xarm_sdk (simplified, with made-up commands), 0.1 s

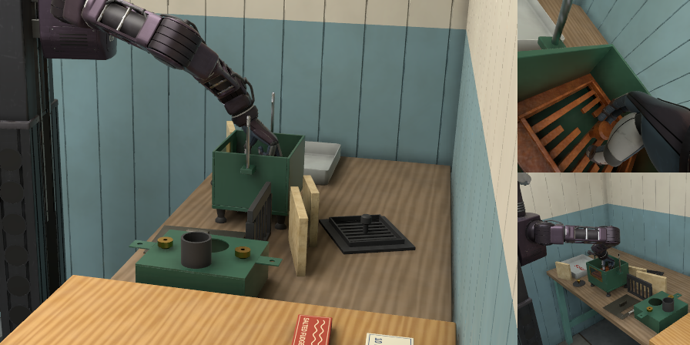R 492 -128 119, -12 -4 -99, 99 4 -13, 38, tips 12 14 104, 20 64 105, 5 65 105, -8 34 56, -18 33 50. Base. Camera 516 -1966 683, -1 95 -30, 100 2 3
arm.set_servo_cartesian([492.5, -128.4, 119.3, -172.8, 1.8, 92.6])
arm.set_gripper_position(402)
arm.move_thumb(12.4, 13.9, 104.1)
arm.move_index(19.5, 64.3, 105.2)
arm.move_middle(5.2, 64.8, 105.4)
arm.move_ring(-8.2, 33.8, 55.6)
arm.move_little(-18.1, 32.9, 50.1)
base.move(0.0, 0.0, 0.0)

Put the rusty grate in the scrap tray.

arm.set_servo_cartesian([493.5, -128.2, 115.7, -172.9, 1.8, 92.5])
arm.set_gripper_position(406)
arm.move_thumb(12.5, 13.7, 104.1)
arm.move_index(19.5, 64.5, 105.3)
arm.move_middle(5.2, 65.2, 105.0)
arm.move_ring(-8.3, 34.0, 54.8)
arm.move_little(-17.6, 32.8, 49.4)
base.move(-0.1, -0.1, 0.0)
